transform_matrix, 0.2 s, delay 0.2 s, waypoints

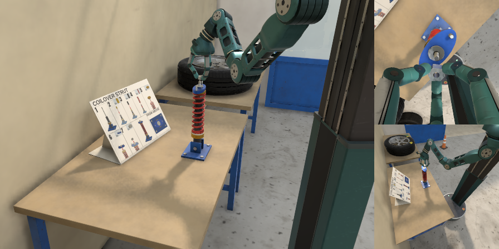R 286 -457 1078, 0 0 -100, -98 19 0, 21, tips 0 -19 152, 16 9 152, -17 10 152. Base. Camera 408 874 1450, -4 -91 -41, -100 4 2
matrix: -0.189 -0.982 -0.002 0.286 -0.982 0.189 -0.002 -0.457 0.002 0.002 -1.000 1.078; gripper: 0.021; thumb: 0.000 -0.019 0.152; index: 0.016 0.009 0.152; middle: -0.017 0.010 0.152
base: 0.000 0.000 0.000

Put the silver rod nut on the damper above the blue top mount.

matrix: -0.190 -0.982 0.000 0.292 -0.982 0.190 0.002 -0.476 -0.002 0.000 -1.000 1.059; gripper: 0.007; thumb: 0.000 -0.011 0.149; index: 0.005 0.003 0.147; middle: -0.006 0.003 0.147
